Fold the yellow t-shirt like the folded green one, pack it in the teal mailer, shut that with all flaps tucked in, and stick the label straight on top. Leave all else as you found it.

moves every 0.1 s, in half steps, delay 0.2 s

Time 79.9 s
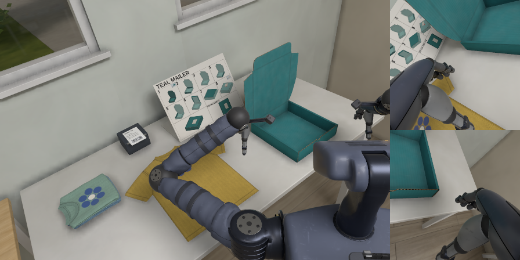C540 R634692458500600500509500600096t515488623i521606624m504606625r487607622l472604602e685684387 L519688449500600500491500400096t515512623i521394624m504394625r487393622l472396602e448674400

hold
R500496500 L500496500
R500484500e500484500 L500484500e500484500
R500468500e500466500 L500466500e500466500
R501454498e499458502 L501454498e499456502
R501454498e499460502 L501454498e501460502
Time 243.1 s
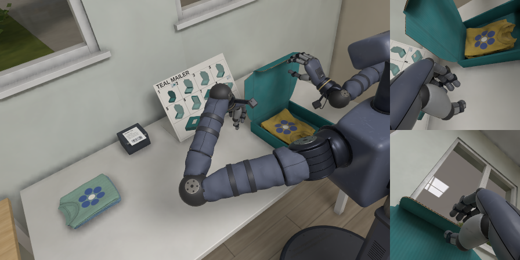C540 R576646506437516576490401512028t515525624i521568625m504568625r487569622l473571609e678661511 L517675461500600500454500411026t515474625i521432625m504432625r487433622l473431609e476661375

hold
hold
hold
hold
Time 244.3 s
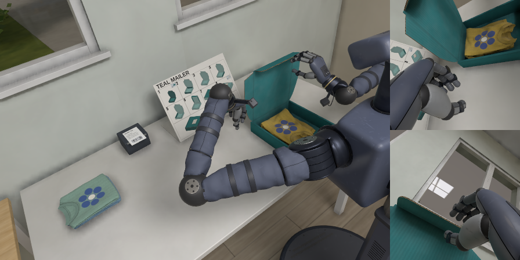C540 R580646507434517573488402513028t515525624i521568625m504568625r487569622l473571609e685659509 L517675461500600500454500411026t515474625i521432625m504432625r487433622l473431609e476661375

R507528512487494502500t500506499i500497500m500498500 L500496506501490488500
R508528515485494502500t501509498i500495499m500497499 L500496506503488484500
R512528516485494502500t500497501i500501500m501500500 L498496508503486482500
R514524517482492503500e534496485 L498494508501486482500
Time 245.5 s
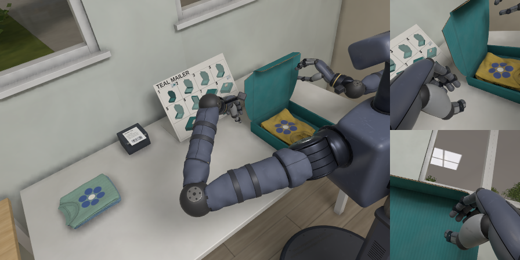C540 R589662519420538547490415552024t515527625i521566625m504566626r487567622l473569609e708659497 L518671468541590513489518402024t515473625i521433625m504433625r487433622l473431609e478658365

R536502533469488506500 L501492513504478472500
R540500534467488505500 L500490515504478472500
R542500535467486505500 L501490517504478472500
R542498535469486506500 L501490517505478470500
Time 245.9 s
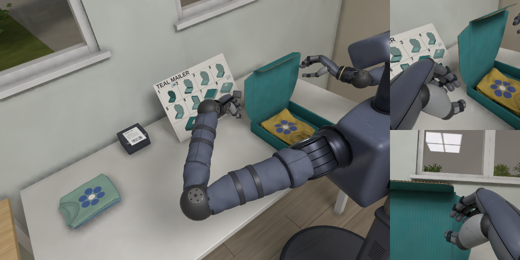C540 R597663525415544530487428569024t515527625i521566625m504566626r488567622l473569609e719655488 L518668471556580523509521403024t515473625i521433625m504433625r487433622l473431609e479656361

R542500535469486506500 L501490519505478470500
R538500534467488505500 L501490519504478472500
R533500530470488504500 L501490519503480474500
R522500523476490503500 L500494515502484478500
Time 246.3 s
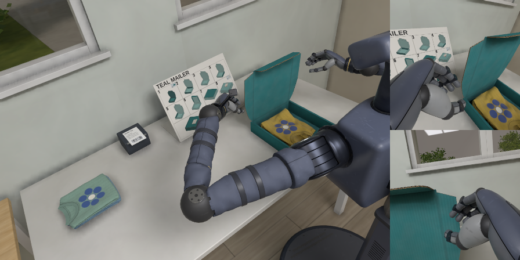C540 R606663532411545509482447583024t515527625i521566625m504566626r487567622l473569609e727652480 L519665476567565535530520407024t515473625i521433625m504433625r487433622l473431609e479654358

R512500516482492503500 L501496511503488484500
R505500510487494502500 L500496508501490488500
R507500510487494502500 L500498508501492488500
R508500515482494503500 L501498511502490486500
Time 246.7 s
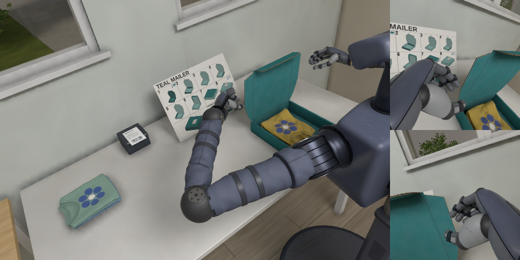C540 R610663537410542495477461589024t515527625i521566625m504566626r487567622l473569609e728649478 L519663479572554545543516411024t515473625i521433625m504433625r487433622l473431609e479654358

R507498519480492505500 L501496513503488484500
R507500521478490504500 L500494515503486484500
R505498524474490503500e480458517 L500494515501484482500
R503498526474490503500e477466521 L501494517502484480500
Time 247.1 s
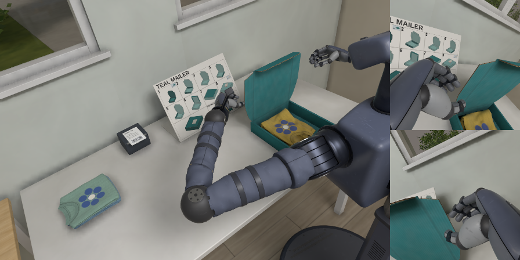C540 R612662539409538484473472592024t515527625i521566625m504566626r487567622l473569609e727642479 L519662482573545551552512415024t515473625i521433625m504433625r487433622l473431609e479655358

R499498527476490503500e477476522 L501496519504486480500
R495496526476490503500e474482526 L503498520503486482500
R491498522479492502500e471484527 L502498521501488484500
R488498519482494503500 L503498524502490486500
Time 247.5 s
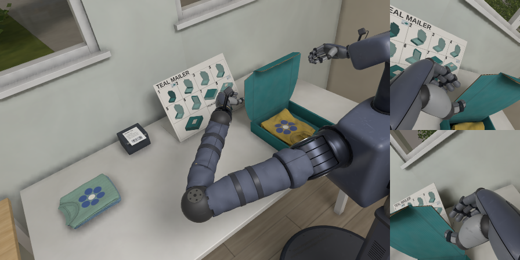C540 R612661545410531470466489593024t515527625i521566625m504566626r487567622l473569609e722634484 L519661486573533560562505422024t515473625i521433625m504433625r487433622l473431609e479658361

R481498515489496503500 L507500527503492490500
R474498509496498501500 L509500532
R467498505 L511500534
R468498503 L512500531
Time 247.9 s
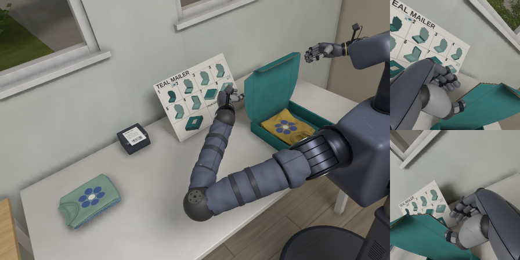C540 R609661548411526463462500592024t515527625i521566625m504566626r487567622l473569609e716631489 L521661492571526565568500426024t515473625i521433625m504433625r487433622l473431609e479667367

R481498501500500500500 L508500517
hold
hold
hold
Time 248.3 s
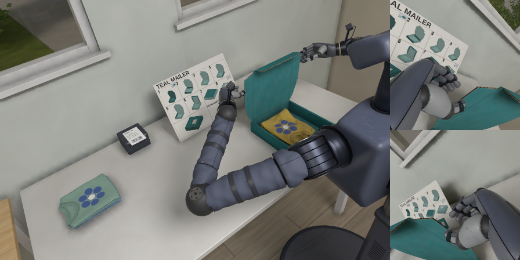C540 R603661549411526463461500592024t515527625i521566625m504566626r487567622l473569609e712630492 L522661497571526565568500426024t515473625i521433625m504433625r487433622l473431609e479674375

hold
hold
R500502500e499496502 Le501496498
Re499494504 Le503492497
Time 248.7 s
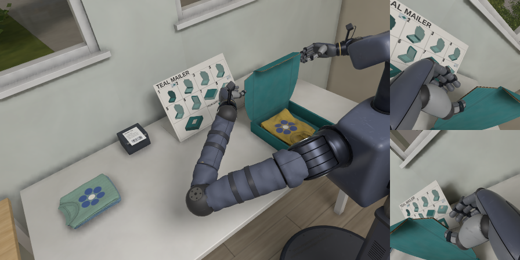C540 R603660549411526463461500592024t515527625i521566625m504566626r487567622l473569609e712630492 L523661497571526565568501426024t515473625i521433625m504433625r487433622l473431609e479674375

Re499492504 L500502500e504488495
Re501492504 Le504486495
Re499490504 Le504484493
Re498488506 Le504482493
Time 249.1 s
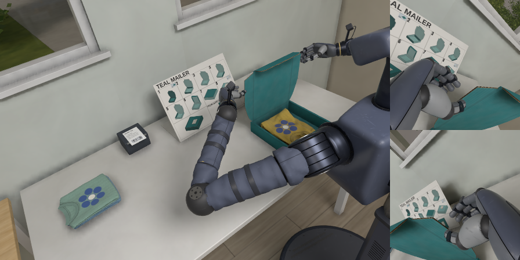C540 R603660549411526463461500592024t515527625i521566625m504566626r487567622l473569609e712629493 L523661497571526565568501426024t515473625i521433625m504433625r487433622l473431609e480672375

Re498486506 Le506480493
Re498486506 Le506478493
R500502500e498486506 Le506478493
Re496484505 Le508480494
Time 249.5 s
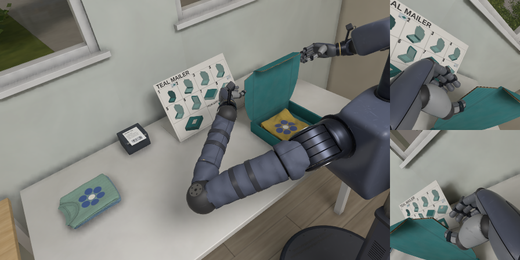C540 R603660549411526463461500592024t515527625i521566625m504566626r487567622l473569609e712626494 L523661497571526565568500426024t515473625i521433625m504433625r487433622l473431609e481668373

Re496484505 Le508480494
Re496484505 Le508480494
Re496484505 Le508480494
Re496484505 Le510480495
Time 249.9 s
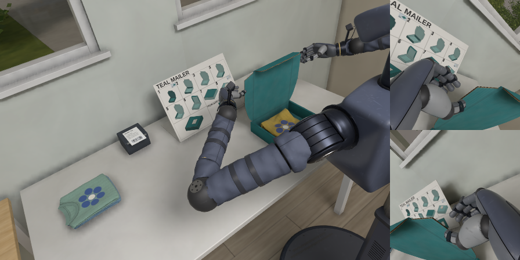C540 R603661549411526463461500592024t515527625i521566625m504566626r487567622l473569609e711623495 L522661497571526566568501426024t515473625i521433625m504433625r487433622l473431609e482663372

Re494482507 Le510478495
Re494480507 Le510478495
Re494482507 Le510480495
Re494482507 Le511480497
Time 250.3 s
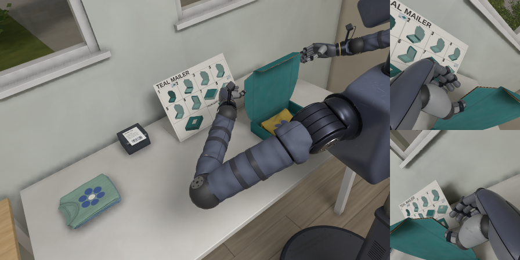C540 R603661549411526463461500592024t515527625i521566625m504566626r488567622l473569609e710619496 L522661497571526566568501426024t515473625i521433625m504433625r487433622l473431609e484658371

Re492482506 Le511478497
R500498500e492480506 L500498500e511478497
Re493484504 Le509482496
Re495488503 Le507486498
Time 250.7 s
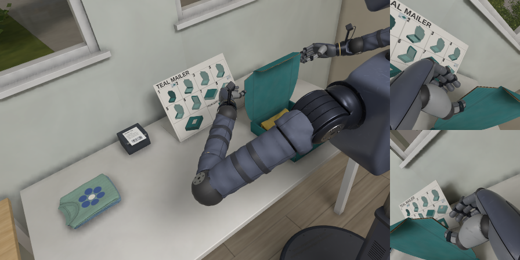C540 R603661549411526463461500592024t515527625i521566625m504566626r487567622l473569609e708615498 L522661497571526565568501426024t515473625i521433625m504433625r487433622l473431609e487654370

Re495492503 Le504490499
R500498500 L500498500
Re500496500 Le502494499
hold
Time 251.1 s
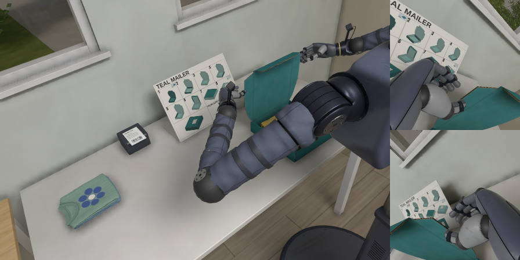C540 R603660549411526463461500592024t515527625i521566625m504566626r488567622l473569609e707612499 L522661497571526566568501426024t515473625i521433625m504433625r487433622l473431609e488650369

hold
hold
hold
R495498496 L505498504
R490498493 L510498507
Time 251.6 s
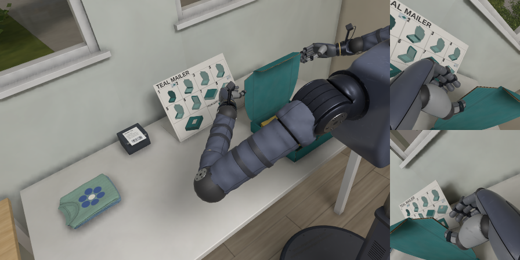C540 R603660549411526463461500592024t515527625i521566625m504566626r487567622l473569609e707611499 L523661497571526565568501426024t515473625i521433625m504433625r487433622l473431609e489650369

R484500489 L516498509
R481500488 L519498512
R479500488 L521498514498500499500
R479500488 L521498514
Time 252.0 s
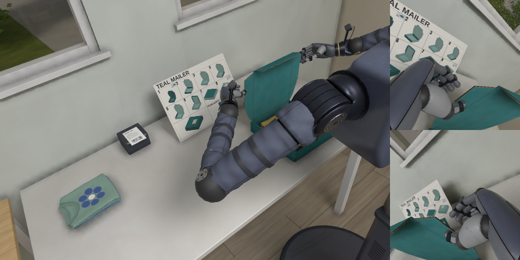C540 R602660548411526463461500592024t515527625i521566625m504566626r487567622l473569609e707612499 L524661498571526566568501426024t515473625i521433625m504433625r487433622l473431609e490652371

R482500489 L518498511
R486500490 L512500508
L507498504
hold
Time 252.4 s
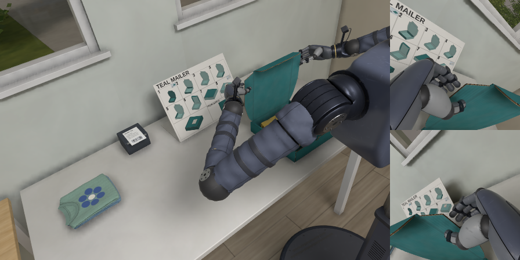C540 R597661545411526463461500592024t515527625i521566625m504566626r487567622l473569609e706613499 L529660501571526565568500426024t515473625i521433625m504433625r487433622l473431609e492656375

L501500498
hold
Rt500505500i500496500m500495500r500495500l500496500 Lt500495500i500504500m500504500r500505500l500504500
Rt500506500i500495500l500495500 Lt500494500i500505500r500506500l500505500
Rt500506500i500495500m500494500r500494500l500495500 Li500505500m500505500r500506500l500505500
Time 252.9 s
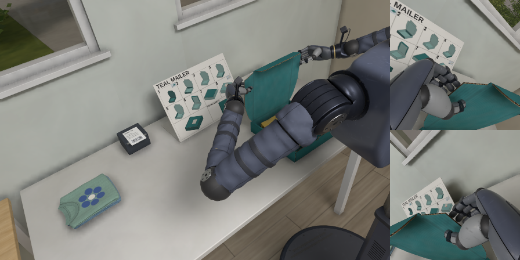C540 R596661544411526463461500592024t515527625i521566625m504566626r487567622l473569609e706614499 L530660502571526565568500426024t515473625i521433625m504433625r487433622l473431609e492657375

Rt500505500i500495500m500494500r500494500l500495500 Lt500495500i500505500m500505500r500506500l500506500
Rt500505500i500495500m500494500r500494500l500495500 Lt500495500i500505500m500505500r500506500l500505500
Rt500505500i500495500m500494500r500494500l500495500 Lt500495500i500505500m500505500r500506500l500506500
Rt500505500i500494500m500494500r500494500l500495500 Lt499495500i500505500m500505500r500507499l500506500
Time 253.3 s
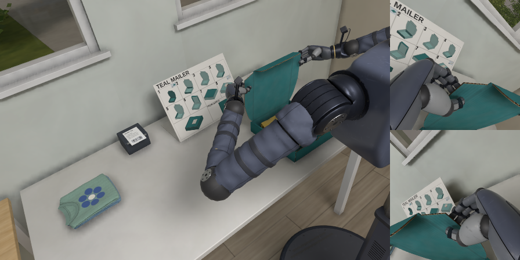C540 R596661544411526463461500592011t515534625i521560625m504559626r487560622l473563609e706614499 L530660502571526565568500426012t515467625i521439625m504439625r487440622l472438609e492657375

Rt500501500i500494500r500495500l500495500 Lt499495500i500505500m500505500r500501499l500506500
Rt500503499i500498500m500498499r500498499l500492500 Lt500499499i500506500m500505500
Rt501509497i500498498m500498498r500497499 L500500500501500498500t500494498i500502499m500500499r501502499l500503500
Rt501515495i499496498m500497498 Lt501489497i500503498m500501499r501502499
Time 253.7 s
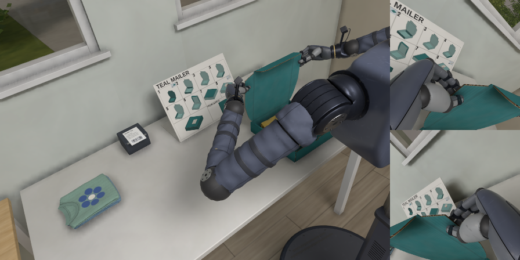C540 R596660544411526463462500592002t515537625i521553626m504553626r487554623l473556609e706614499 L530660502571526565568500426002t515462625i521446626m504445625r487445622l472446610e492656375

Rt502517494i499495497m500496498r501497499 Lt501484495i500505497m500502498r501502499
Rr501496498 Lt502482494i500505497m500503499r500502499
Ri500495498m501495498r501495498 Li499505497
Rr501496498 Lt501484494i499505497
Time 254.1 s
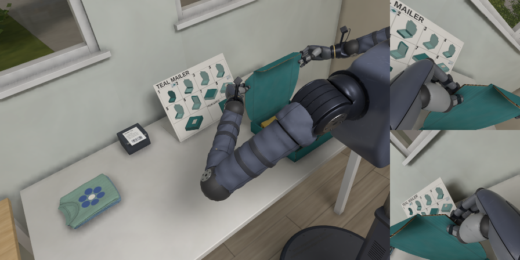C540 R596660544411526463461499592000t515538625i521552625m504553626r487554623l473550609e706614499 L530660502571526565568499426000t515462625i521448626m504446625r488445622l472448610e492657375

R500500500498500499500t501515495 Li499505497
Li500505496m500503498
hold
R500500500500502500500
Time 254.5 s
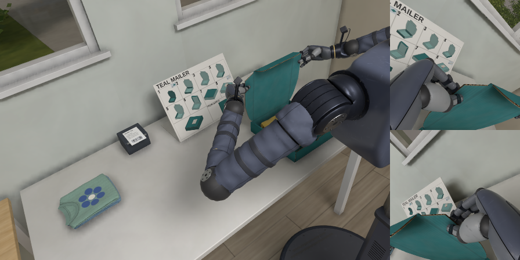C540 R596661544411526463461500592000t515539624i521552625m504553626r488554622l473550609e705614500 L530660502571526565568499426000t515461625i520448626m504446625r487445621l472448610e492656375

R501500498500506500500 L503500497500494500500
R504500495500512500500 L506500495500488500500
R505500491500516500500 L508500494500484500500
R505500491498516499500 L506500493500484500500
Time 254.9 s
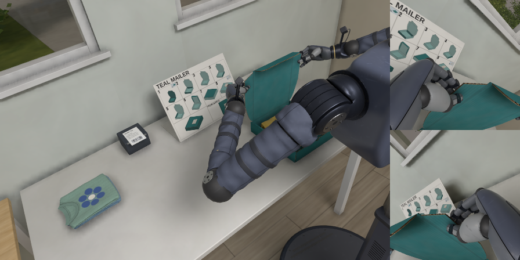C540 R596661544410526465464500593000t515539625i521552625m504553626r488554622l473550609e706614499 L530660502569526567570500428000t515459624i521446625m504445625r487444622l472448610e494658375

R504500493498514499500 L506500493500486500500
R502500494500512500500 L505500497500488500500
R498500493500512500500 L503500497500488500500
R498500493498510499500 L504502495500488500500
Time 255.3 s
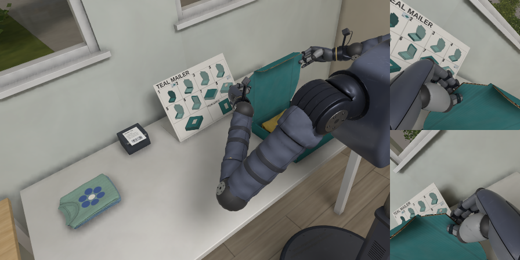C540 R597660543407526476475500597000t515539625i521552625m504553626r488555622l473550609e711621494 L531660500561526574577500436000t515459624i521446625m503445625r487443622l472448610e502667373

R489498486 L506502495501490498500
R487498486499504502500e493588460 L507502498501492498500t502487496i499508498m501505498
R500502494499510502500t502514495m500494497e491604443 L506500500501492498500
R507504498498512501500 L510502501501492498500
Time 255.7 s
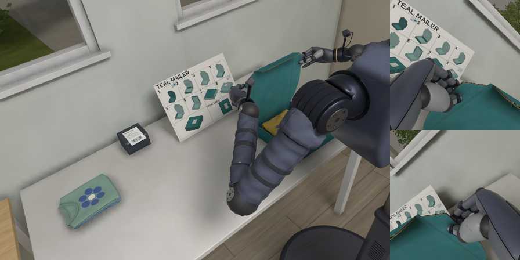C540 R596660541405527481480500598000t515540624i521553625m504554626r488555623l473550609e714633488 L531660500555526579582501443000t515459624i521446625m503444625r487443622l472448610e509673372

R503502497499510502500 L511502499500492500500
R501502496499510502500 L509502498498490499500
R498502491498518499500 L511502497498484499500
R498502487498526499500 L514502496500476500500i500508496m500506497r501506498
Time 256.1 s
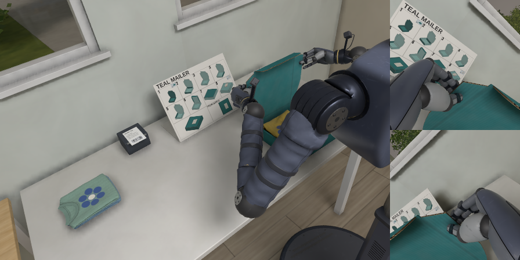C540 R597660541404526488488499599000t515540624i521553625m504554626r487556623l473550609e713649478 L532660499550526583586501448000t515459625i521446626m504444625r487442622l472448610e515676372

R498502485499528502500 L519502493501472498500
R499502483499528502500 L521502493501472498500e596536515
R495502482498530501500t503513495m501492496r501492496 L520502497500472500500e591528518
R490502483498530501500 L521502500500472500500e582520520
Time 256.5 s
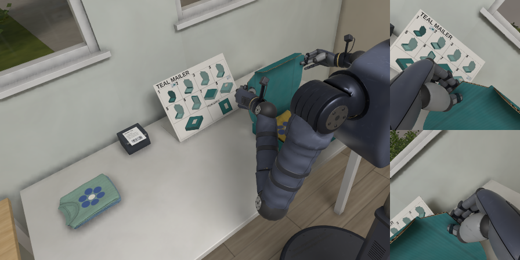C540 R598660539404526506505499600000t515540624i521553625m504554626r487557623l473550609e705667465 L533661498534526590594501465000t515459624i521446625m504444626r487441623l472449610e530684374

R489502480498528501500 L523502500499472498500e567514521
R487502480498528501500 L525502501499474498500e553510524
R485502479498528501500 L526502503501474498500e542506527
R481502478498526501500t502511497r501493497e424530447 L527502506501476498500e533504528
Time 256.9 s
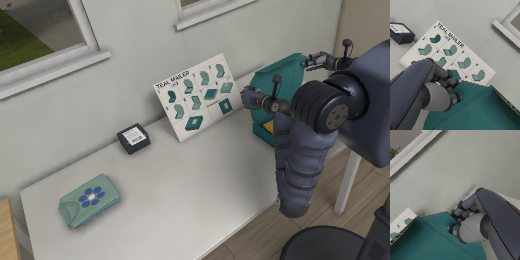C540 R599660537407526524525499597000t515540624i521553625m504555626r487558623l473550609e690681450 L535661497516526595599501483000t515458624i521445625m504443626r487440623l472449610e547688377

R479502479499522502500e441518460 L529502506501478498500e526504533
R478502481499520502500e447514466 L531502509501480498500e521502535
R475502480498520501500e446510470 L530504513501482498500e521500535
R470502481498518501500t501511496i499493497r500497498e446508472 L527502514501484498500e522500538
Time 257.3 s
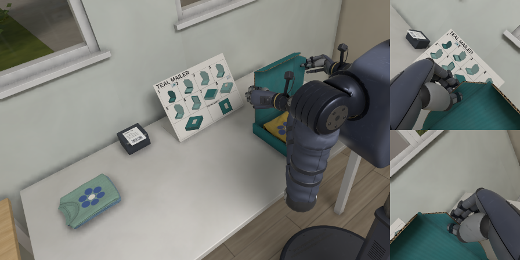C540 R598661533414526544545499589000t516541624i521554625m504554626r488555622l473550609e676688438 L539661496496526596600501504000t515458624i521445625m504444625r487444622l472449610e554689382

R470502483499514502500e449506475 L526502518501486498500t501489496i499511496m501506497e522498538
R470502487499512502500e458504480 L526502518500488500500e517498534
R476502491i500491497r500501501e472502490 L519502514500494500500i499510497r500501500
Re488500499
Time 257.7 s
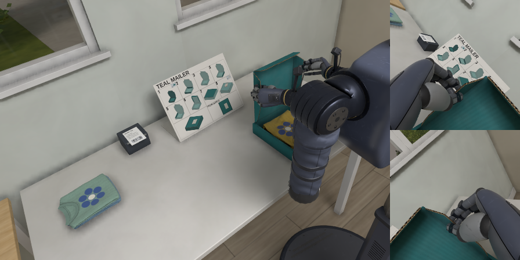C540 R594660530421526555557500582000t516540624i520554625m505553626r488553620l473550609e666689432 L543661498483526595598500518000t516458624i522444626m504445624r488447621l472449610e558689389

hold
Ri499493497
Rt499509497i499495498m500495498 Lt500491497i499508497m500504499
R488500497t500503499i500498499m500498499e504500507 Lt500497499i500503499m500501499e490500505
R490498493t500499500i500501500m500501500r500501500l500501500e513500512 L507500506t500501500i500499500m500499500r500499500l500499500e481500509
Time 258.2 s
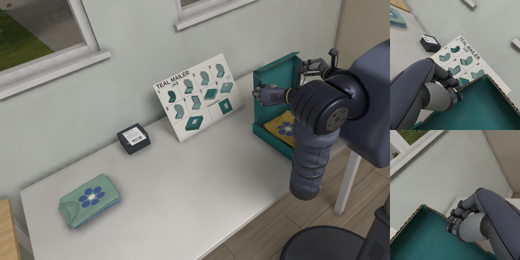C540 R593660529422527557559500581000t517540625i521555625m505554626r488554621l473550609e663689431 L544661498480526595598500520000t516459625i522444626m505445624r487447621l472449610e560689392

R490498493t500498500i500502500m500502500r500502500l500503500e518500516 L508500509t500502500i500498500m500498500r500498500l500497500e476500510
R487498494500494500500t500496500i500502500m500502500r500504500l500504500e520498518 L510500507500506500500t500503500i500497500m500497500r500496500l500496500e475498507
R487498494500490500500t500495500i500502499m500502499r500505500l500505500e527496522 L511500505498510499500t500505500i500497500m500497500r500496500l500495500e472498504
R490498493499488502500t499489500i500509499m500511499r500512500l500514500e532496526 L510500503498512499500t499513499i499492498m500489499r500490500l500486500e468498501
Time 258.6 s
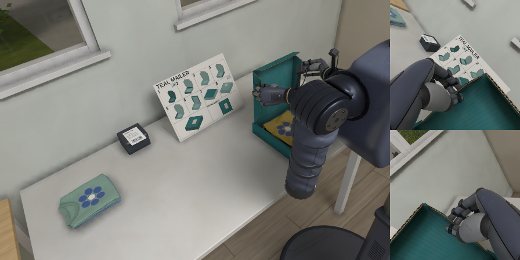C540 R593660528422527556558500581005t517538625i521559626m504558627r488555621l473552609e665689432 L545661499481526595598500520005t516460625i522440627m504441625r487444622l472447609e557689393

R490498493499486502500t499486500i500514499m500515498l500519500e536494527 L507500504500516500500t499516500i499488498m500487499r500483500l500483500
R491498495500482500500t499489500i499513499m500514498r500511500l498515500 L507500504500520500500t499512500i499490497m500485499r500485499
R493498496500478500500i499508499m500508498l500508500 L506500502498522499500i499495498m500489499r501489499l501493499
R497498497500476500500m500501500r500503500 L504500499498524501500r500499500
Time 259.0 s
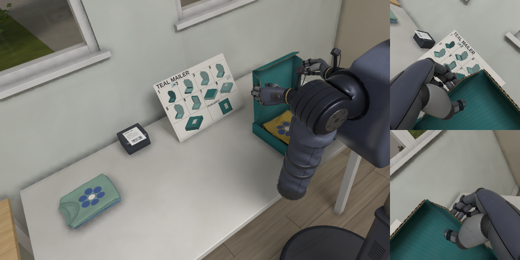C540 R592660527418527550552500585027t516528625i521570625m504569626r488566621l473566610e672688437 L546660499488526596599500512027t516472624i521429626m504430625r487433622l472433610e550689393

R499498498500474500500i500499500m500496501 L502500499499526502500i500504500m499500500r500503501
R499500498500472500500i500497500m500494501r500500501 L501502498500526500500i500507500m500505501r500505501l500499500
R501500498500470500500i500495500m500494501 L501502496500530500500i500509500m500507501r500504500e437486473
R502500499500468500500i500494500m500493500r500499500 L502502494498534499500i500510500m500507501r500503500
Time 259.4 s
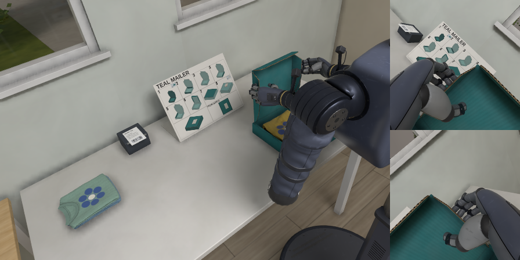C540 R592660526410528533534500594041t515522625i521579625m504576625r488573621l473574610e684685445 L548660499507527596600501492042t515478624i520420624m504420624r487426622l473426609e542688388

R504500499500464500500i500494500m500493499 L497502495498536499500i500510500m500506500r500501500
R504500501499462502500i500495500m500493499e584420570 L497502497500536500500i500510500m500506500
R503500503499462502500i501494500 L497502497500538500500i500510500m500505500r500499500
R503500503500462500500i501493500 L497502497498540499500i500511499m500501500
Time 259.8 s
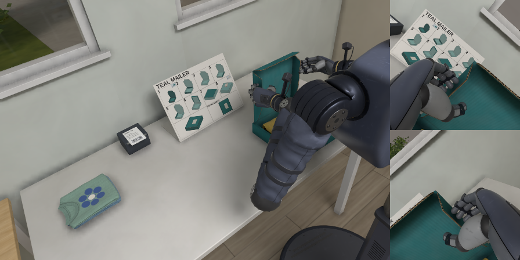C540 R593660525405528510510500599037t515522625i520576625m504572626r488572622l473574610e700675456 L548661497530528591595501469037t515478624i521424625m504427625r488429622l473426609e527684382

R501500502500462500500i501492500m500501500 L497502497498538501500i500512499e407438483
R501500502500462500500i500492499m500503500 L496502499499536502500
R500500500501470498500m500503500 L496500499500530500500i501508499m500499500
R505500504501482498500m500502500 L496500499498520499500
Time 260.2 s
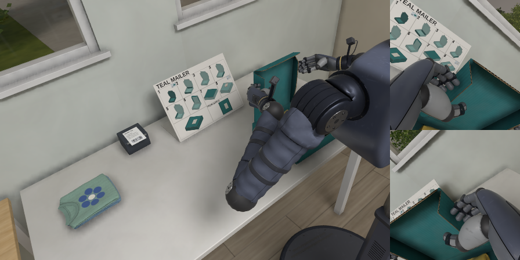C540 R594660525405527483483500598033t515522625i521572626m504569625r488572621l473574610e714654472 L547661496553528580583501444032t515478625i520431625m504429625r488428622l473426609e509673376

R502500501500486500500 L498498499500516500500i501502499
R500500500500486500500i501500501 L500498500500514500500i500499500
R501500502501486498500i501501501 L498500499500514500500i500497500
R503500503501484498500 L496500499499518502500i500496501
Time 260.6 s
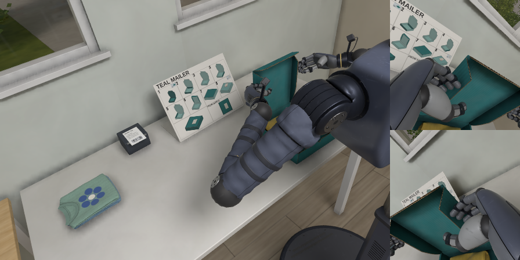C540 R595660525409528470469500595033t515522625i521568625m504571625r488572621l473574610e717633484 L547661495565528571574500433030t515477625i521436624m504429625r488428622l473426609e499664374

R503500503501482498500i500502500 L496502499499520502500i500496501
R502502501501482498500 L498502499498518499500
R501502498501482498500i500502500 L499502498498514499500i500497500
R501504496501486498500 L501500498499510502500i500497500
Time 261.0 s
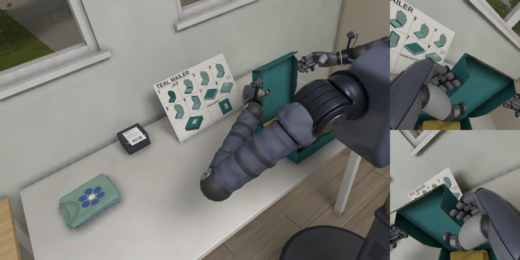C540 R596660526413528460458500591034t515522625i521570625m504571625r488572621l473574610e714618492 L546661494573529562564501423032t515477625i521432625m504429625r488428622l473426609e492656375

R499504496501492498500i500501500 L501500498499506502500i500496500
L502500499500504500500
R497502495 L502500501
Li500498501
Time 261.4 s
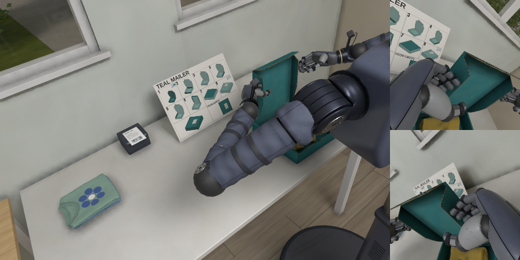C540 R597661526416529454451500587034t515522625i521572625m504571625r488572621l473574610e712612495 L546661494577529557560500420033t515477625i521429625m504429625r488428622l473426609e488651375

hold
hold
R498502499500496500500 L498500499499504502500
R500502500500492500500 L496500499499506502500
R501502502501490498500 L494502498500508500500
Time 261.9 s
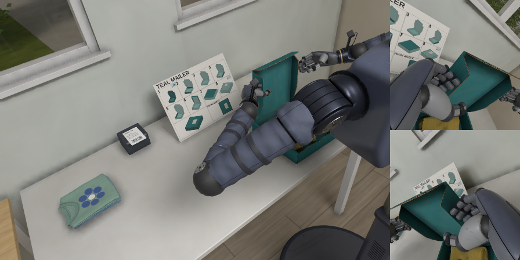C540 R597660525416529453451500587035t515522625i521572625m504571625r488572621l473574610e712612495 L546661493577529556559500419034t515477624i521428625m504429625r488428622l473426609e488650375

R501502504501490498500 L492502498500512500500
R503502503500490500500i500500501 L492500498498512499500
R502502501498490499500 L494500498498510499500
R502502499500492500500 L497500495i500499500
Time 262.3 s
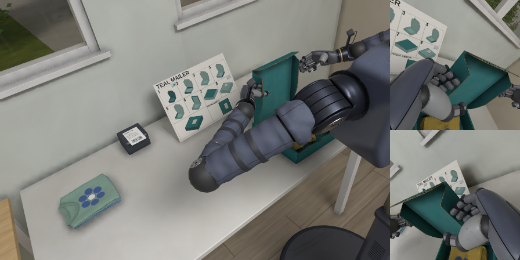C540 R598661526420529448446500584034t515522625i521572625m504571625r488572621l473574610e710610497 L545661493581529551553501415034t515477624i521428626m504429625r488428622l473426609e485645375

R503502497500494500500 L500502494500504500500
hold
R499500496i500501500 L503500497i501500500
R499500496
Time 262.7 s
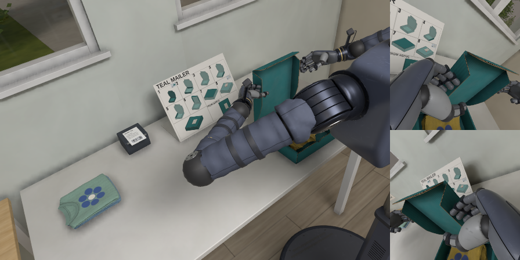C540 R599661526423529444441500581034t515522625i521571626m504571625r488572621l473574610e708609498 L544661492583529547549500413034t515477624i521428625m504429625r488428622l473426609e482640376

Ri500501499
hold
hold
R501500496502496501500 L503502497501504502500i500500501
